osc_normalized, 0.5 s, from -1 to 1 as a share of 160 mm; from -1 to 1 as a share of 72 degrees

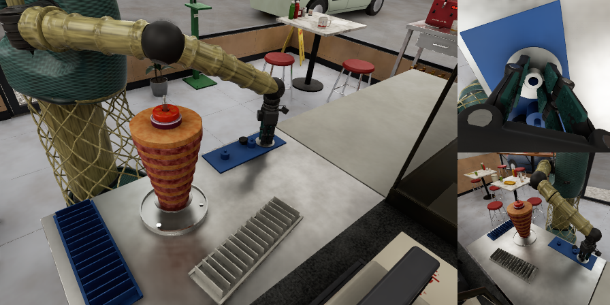R 819 163 31, -1 1 -100, 51 -86 -1, 24. Camera 1090 -872 744, -31 73 -60, 90 42 5

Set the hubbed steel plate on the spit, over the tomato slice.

[-0.012, -0.041, 0.172, 0.000, 0.000, 0.000, 1.00]
